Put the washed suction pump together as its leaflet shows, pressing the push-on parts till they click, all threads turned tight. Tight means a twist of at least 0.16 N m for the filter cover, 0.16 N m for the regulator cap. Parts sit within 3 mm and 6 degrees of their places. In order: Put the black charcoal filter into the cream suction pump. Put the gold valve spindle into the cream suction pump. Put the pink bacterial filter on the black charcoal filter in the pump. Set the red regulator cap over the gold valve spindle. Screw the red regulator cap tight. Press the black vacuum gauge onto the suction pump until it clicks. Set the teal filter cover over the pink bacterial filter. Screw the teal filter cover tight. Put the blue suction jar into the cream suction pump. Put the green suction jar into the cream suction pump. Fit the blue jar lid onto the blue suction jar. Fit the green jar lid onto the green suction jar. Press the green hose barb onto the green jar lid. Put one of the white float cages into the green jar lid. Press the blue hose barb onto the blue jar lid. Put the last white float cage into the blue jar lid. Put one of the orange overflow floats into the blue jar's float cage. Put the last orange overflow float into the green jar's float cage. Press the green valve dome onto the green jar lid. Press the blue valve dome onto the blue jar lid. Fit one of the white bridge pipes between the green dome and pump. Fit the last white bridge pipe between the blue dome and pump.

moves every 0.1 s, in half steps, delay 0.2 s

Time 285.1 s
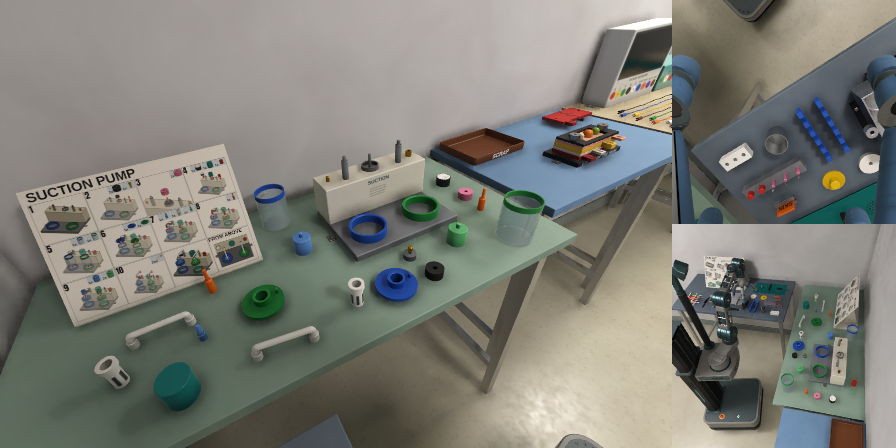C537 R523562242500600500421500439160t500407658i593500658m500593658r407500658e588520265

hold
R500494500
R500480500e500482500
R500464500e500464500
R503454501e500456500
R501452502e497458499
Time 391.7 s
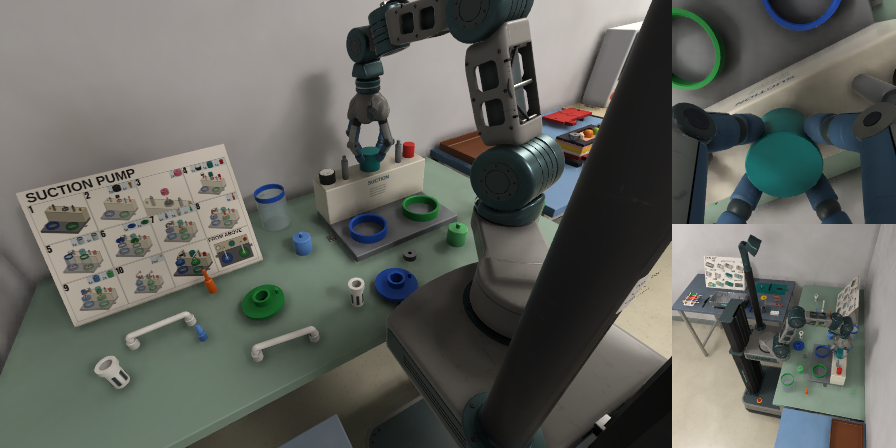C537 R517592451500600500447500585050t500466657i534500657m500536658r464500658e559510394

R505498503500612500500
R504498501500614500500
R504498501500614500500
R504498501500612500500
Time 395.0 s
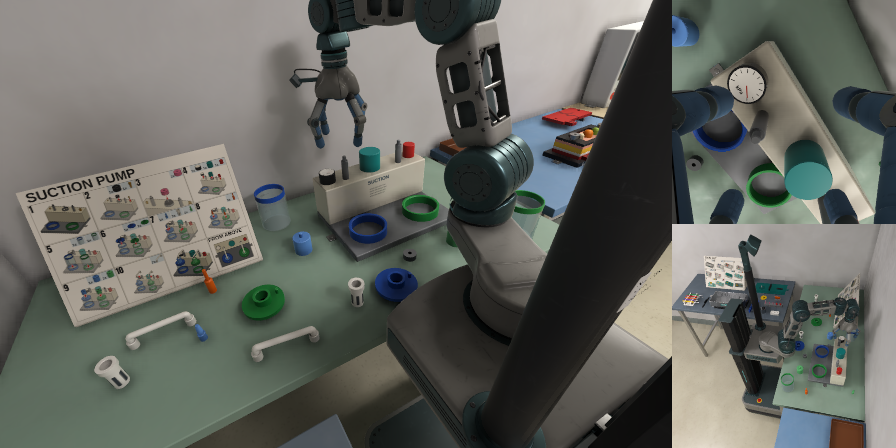C537 R495576446500600500561500579108t500436657i563500658m500563658r437500658e545510393

R460510492500414500500
R462512493500414500500
R462514493501412502500
R462514493501412502500
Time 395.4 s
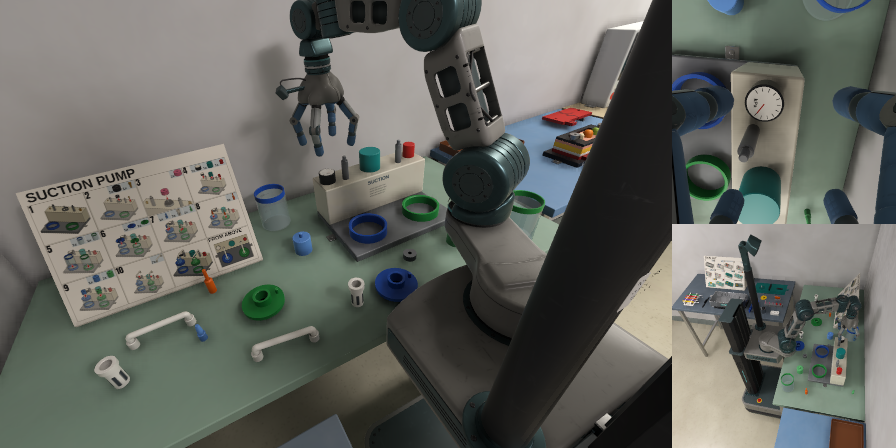C537 R486578444500600500500500600108t500436657i563500658m500563658r437500658e540512395

R463514495500414500500e479518513
R463514495500414500500
R465516495500414500500
R462516493500412500500
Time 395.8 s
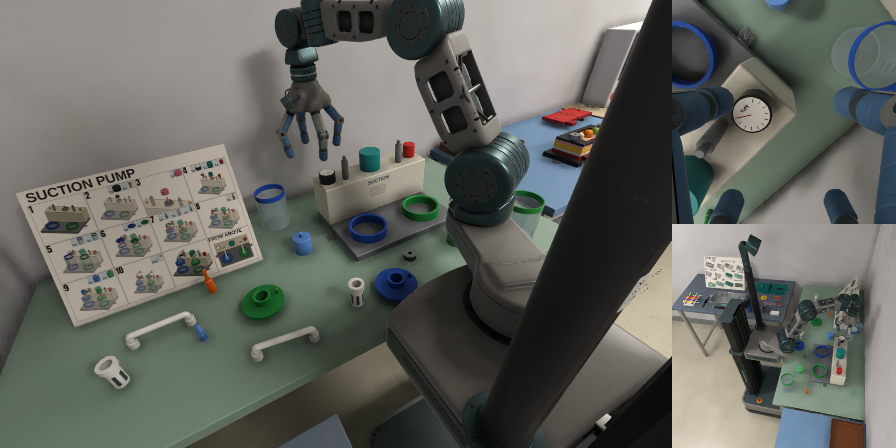C537 R479581443500600500445500584108t500436657i563500658m500563658r437500658e535516397

R460518494500412500500
R463518497500414500500
R463518497500414500500
R461520496500414500500
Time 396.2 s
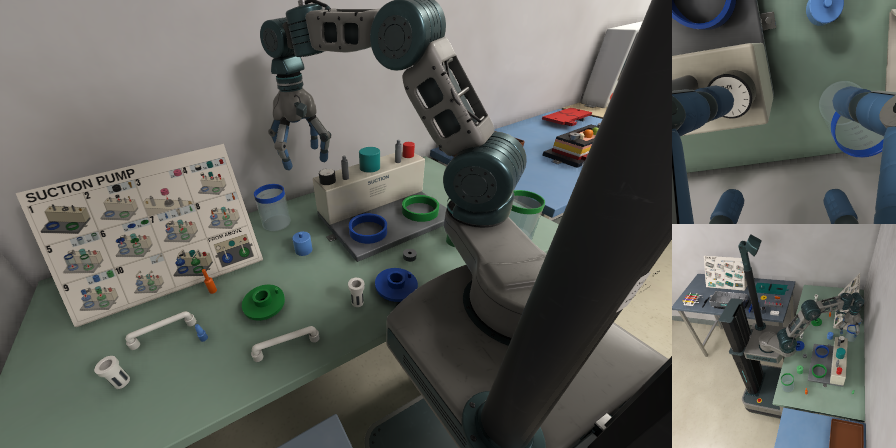C537 R470585442500600500403500524108t500436657i563500658m500563658r437500658e528519399

R460522494500414500500
R460522494500416500500e470528505
R458522495501416502500
R456524495501416502500
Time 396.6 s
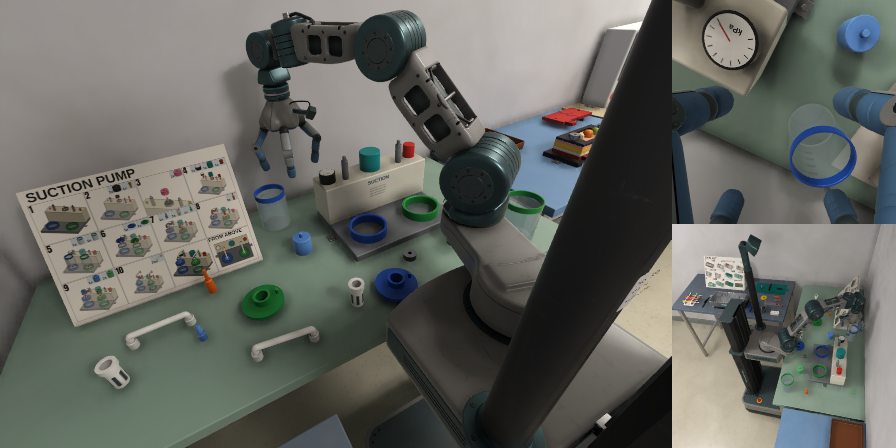C537 R462590441501600500405501468108t500436657i563500658m500563658r437500658e521524400

R455526496500418500500
R452530494500422500500
R452532494501430502500
R465528496501448502500
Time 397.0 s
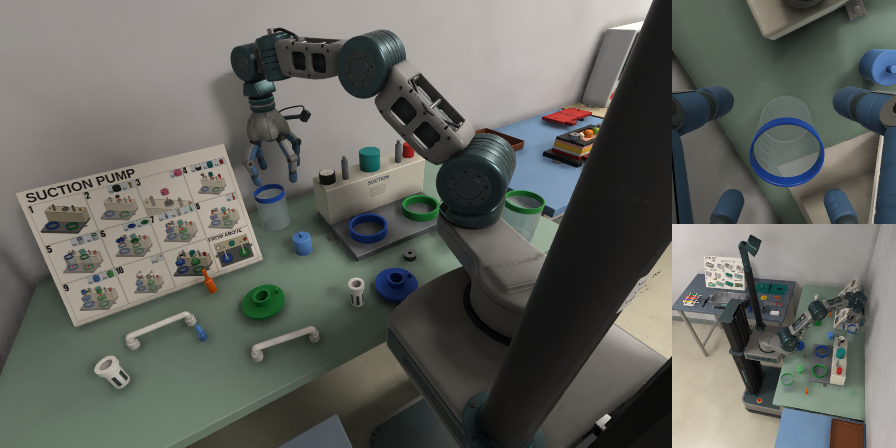C537 R452595440501600499442500419108t500436657i563500658m500563658r437500658e513530401

R476522497501466502500
R489512499500482500500
hold
hold
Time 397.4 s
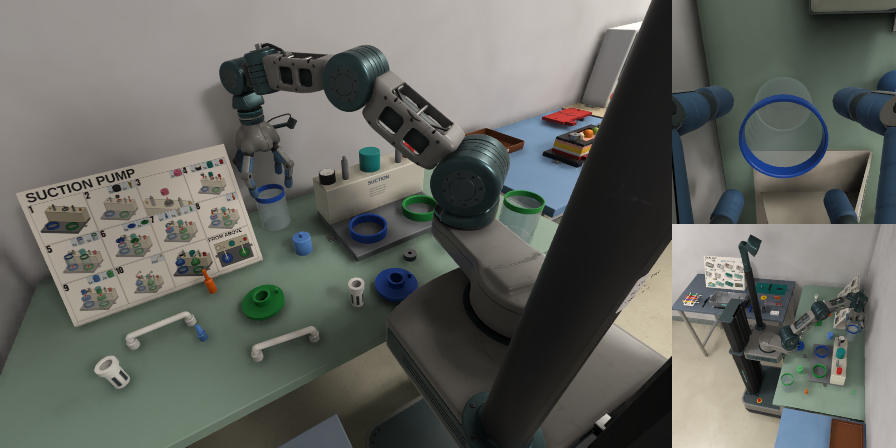C537 R446600439500600499468500405108t500436657i563500658m500563658r437500658e508535402

hold
hold
R499510498t500506501i496500500m500496500r505500500
R499520498
